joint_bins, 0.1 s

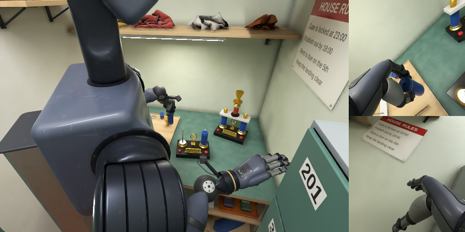R joints -11 13 -38 128 -70 -45 64, 469 -83 1138, 84 -2 -54, 54 -2 84, 96, tips 15 -12 123, 21 106 124, 4 106 125, -13 107 122, -28 104 102. L joints -35 37 33 121 19 -74 49, 318 541 1000, 0 1 -100, -63 -78 0, 29, tips 15 -23 124, 24 -67 125, 6 -68 125, -10 -43 55, -22 -42 51. Torso joints 880. Base. Camera 78 -361 1602, 24 80 -55, 96 -29 -1

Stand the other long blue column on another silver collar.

128 128 128 128 128 128 128 255 128 128 128 128 128 128 128 128 128 128 128 128 128 128 128 125 131 128 133 135 131 120 38 128 128 128 128 128 128 128 128 128 128 128 128 128 128 128 128 128 128 128
